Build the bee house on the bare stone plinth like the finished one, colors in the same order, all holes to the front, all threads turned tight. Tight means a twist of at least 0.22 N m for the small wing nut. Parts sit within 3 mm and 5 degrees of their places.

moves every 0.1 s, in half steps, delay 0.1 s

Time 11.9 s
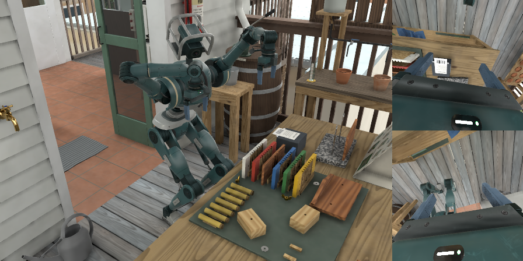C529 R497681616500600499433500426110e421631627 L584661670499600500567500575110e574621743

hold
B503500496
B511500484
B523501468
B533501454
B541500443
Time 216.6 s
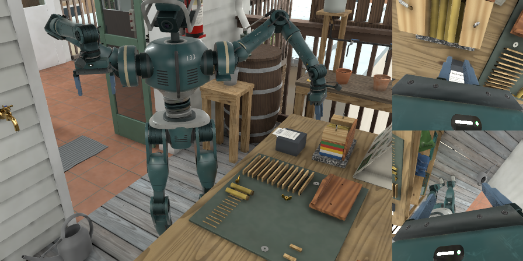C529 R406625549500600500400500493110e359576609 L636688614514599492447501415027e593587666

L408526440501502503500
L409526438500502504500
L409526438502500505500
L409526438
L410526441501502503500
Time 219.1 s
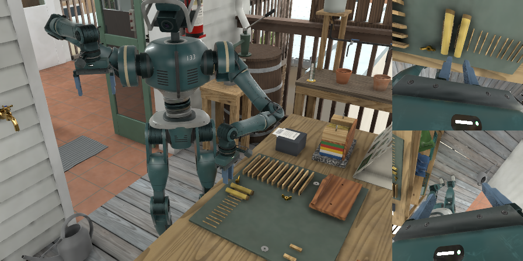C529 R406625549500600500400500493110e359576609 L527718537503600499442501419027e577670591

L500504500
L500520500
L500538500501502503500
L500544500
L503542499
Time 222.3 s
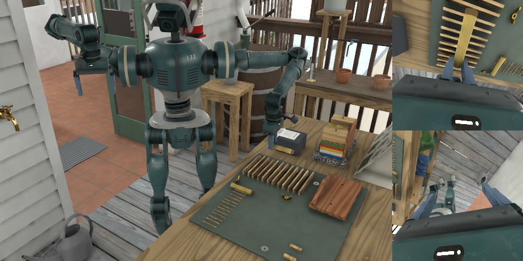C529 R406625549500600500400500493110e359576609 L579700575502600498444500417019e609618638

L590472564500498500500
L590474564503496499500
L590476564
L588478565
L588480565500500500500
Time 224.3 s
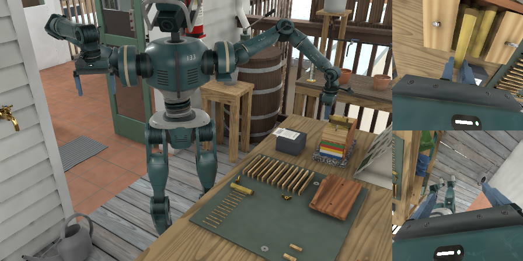C529 R406625549500600500400500493110e359576609 L652694628503600499448501414019e599597664

L500520500499500502500
L500538500501500503500
L501540498
L501530498500500500510
L498516499
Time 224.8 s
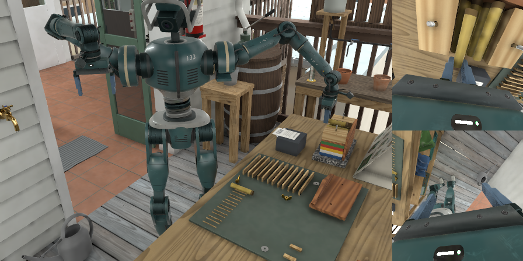C529 R406625549500600500400500493110e359576609 L652700628502600499448500415019e601600662

L500504500
hold
L499500502
L491498507496500494500
L482496512491500485500e478476532
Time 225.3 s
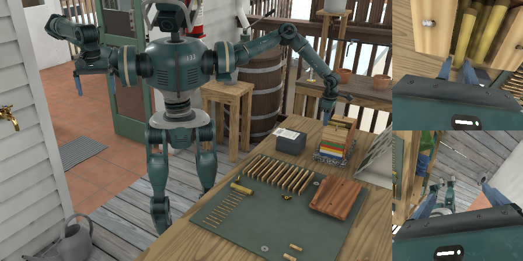C529 R406625549500600500400500493110e359576609 L652702628502600499448500415029e601601661

L479494515490500483500
L480494511491500485500
L489498506495500491500
hold
L500500500
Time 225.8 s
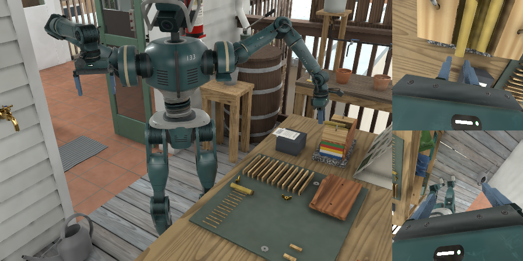C529 R406625549500600500400500493110e359575609 L647701631514599492448500415029e596595668

L500500500500500500471
hold
hold
hold
hold
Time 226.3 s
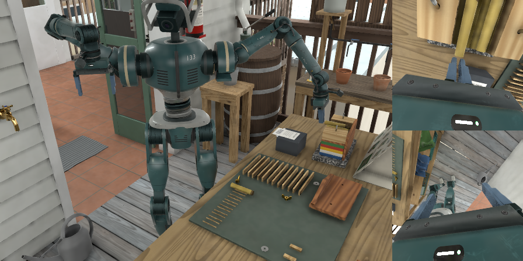C529 R406625549500600500400500493110e359575609 L647701631514599492448500415003e596595668

hold
L501500498
L511498494
L521498487
L527500483
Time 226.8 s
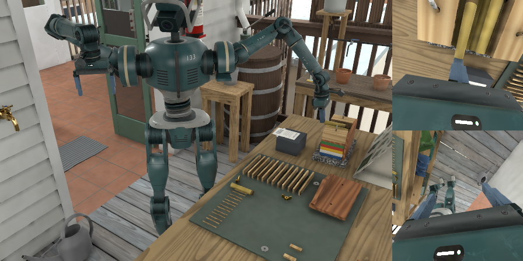C529 R406625549500600500400500493110e359575609 L649701630514599492448500415000e596595667

L524500484
L515498491
hold
hold
hold
L493474506500500500527
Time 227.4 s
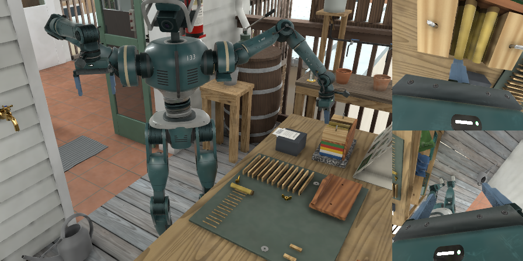C529 R406625549500600500400500493110e359575609 L653700627514599492448500415000e599598665

L484446508
L466436494
L448446474
L429478453501502503500e483464493
L416510441503502503500e499476476
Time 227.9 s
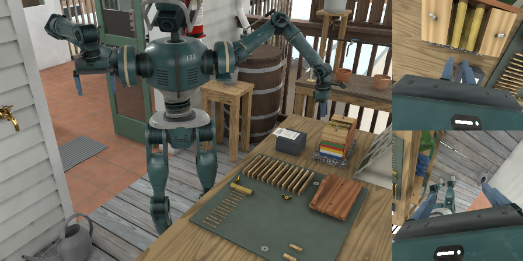C529 R406625549500600499400500493110e359575609 L646689625514599492448500415025e593589668

L412526437503502503500
L412528437
L410526436500502504500
L410526436
L410526434500500504500
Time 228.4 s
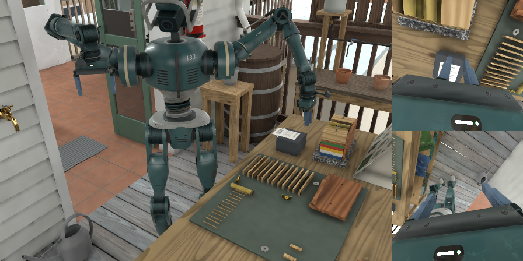C529 R406625549500600500400500493110e359575609 L622694609511599494446501416027e594584658

L410526436503500503500e530532460
L410524436501502503500
L412524437501502503500
L412524435
L412524435501500503500
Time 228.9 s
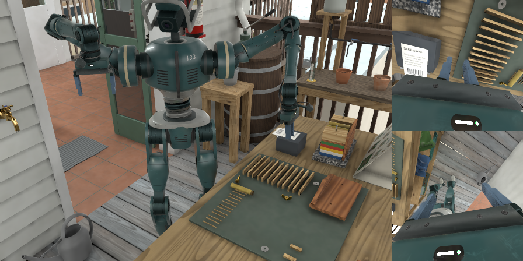C529 R406625549500600500400500493110e359575609 L598701592509599495444501417027e602593647

L412524435500500504500
L410524434
L412524437501502503500
L412524437
L412524435501502503500
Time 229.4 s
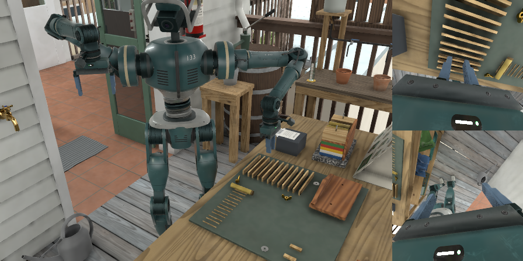C529 R406625549500600499400500493110e359575609 L573707574506600496444500417027e610628635

L410524434
L408522435501502503500
L408522435501502503500
L410522436501502503500
L413522440501502503500
